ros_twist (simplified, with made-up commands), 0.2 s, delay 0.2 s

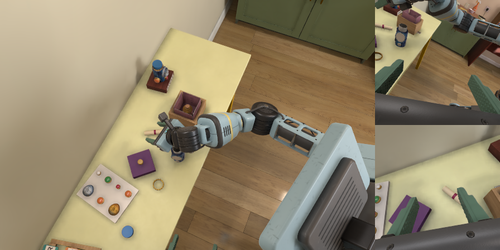R 742 -215 154, 72 -18 -67, -24 -97 1, 66. L 481 111 231, 0 -93 -36, -98 -7 19, 110. Camera 466 135 1179, 15 -37 -92, -95 -31 -3

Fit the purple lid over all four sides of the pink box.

right_twist: {linear: {x: 0.061, y: 0.161, z: -0.119}, angular: {x: -0.04, y: -0.18, z: -0.12}}
right_gripper: {position: 0.072}
left_twist: {linear: {x: 0.000, y: 0.000, z: 0.000}, angular: {x: 0.00, y: 0.00, z: 0.00}}
left_gripper: {position: 0.110}
